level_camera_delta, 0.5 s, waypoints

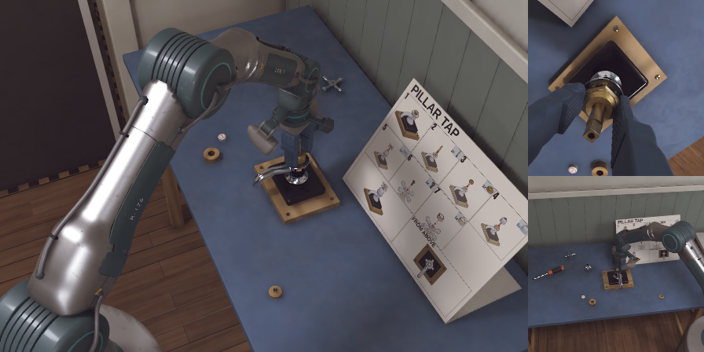R 55 1061 938, 0 100 0, -60 0 -80, 36. Base. Camera 2000, -1 77 64, 100 1 0

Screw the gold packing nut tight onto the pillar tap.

R494501516501628500464 B500500500
